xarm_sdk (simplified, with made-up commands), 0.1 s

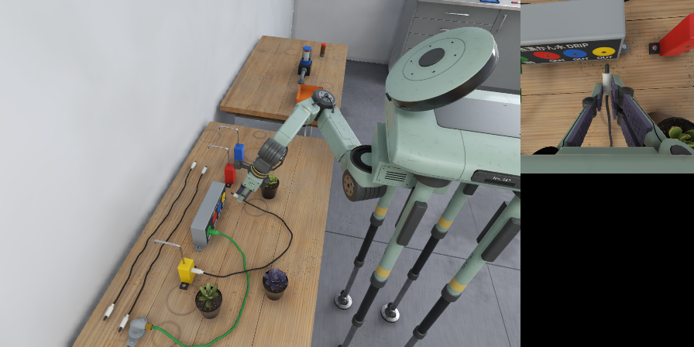R 629 42 72, 41 0 -91, -7 -100 -3, 12. Base. Camera 395 866 975, 15 -72 -68, -97 -22 2
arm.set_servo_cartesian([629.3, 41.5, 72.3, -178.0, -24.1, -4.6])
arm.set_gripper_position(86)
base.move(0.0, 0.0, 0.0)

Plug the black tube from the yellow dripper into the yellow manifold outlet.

arm.set_servo_cartesian([628.3, 43.3, 54.3, -180.0, -24.0, -0.3])
arm.set_gripper_position(0)
